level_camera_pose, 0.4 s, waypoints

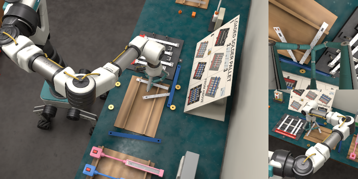R 47 1257 673, 0 100 0, 34 0 94, 7, tips 0 -17 167, 6 3 168, -5 3 168. Base. Camera 1253, -3 89 46, 100 4 0
R512814418500600500534500594007t500500500i500500500m500500500 B500500500

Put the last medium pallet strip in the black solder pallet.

R513805431500600500533500594000t500503499i496498498m504498498
